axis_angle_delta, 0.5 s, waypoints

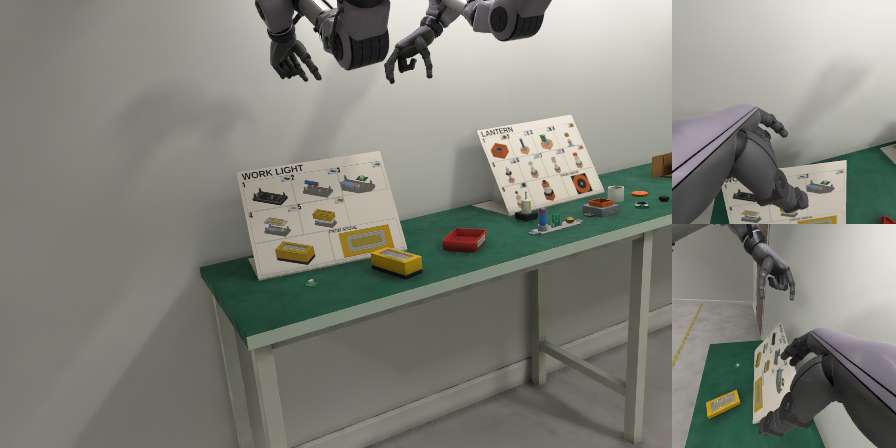R 580 -158 469, -33 24 -91, 59 81 0, 84, tips 15 -3 124, 25 96 126, 5 96 125, -11 40 66, -27 38 60. L 646 106 492, -3 -51 -86, -100 -4 5, 54, tips 15 1 124, 25 -93 126, 5 -43 74, -11 -40 66, -27 -38 60. Base. Camera -673 668 493, 88 -40 -27, -43 -89 -10

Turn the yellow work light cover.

right position: -0.1 0.0 0.0; gripper: 8.4; thumb: 0.0 0.0 -0.1; index: 0.0 -0.1 0.0; middle: 0.0 0.0 0.0; ring: 0.0 0.0 0.0; little: 0.0 -0.1 0.0
left position: -0.1 0.0 0.0; gripper: 5.4; thumb: 0.0 0.0 0.0; index: 0.1 -0.1 0.0; middle: 0.0 0.0 0.1; ring: 0.0 0.0 0.0; little: 0.0 0.0 0.1
base: -4.5 -7.3 10.9
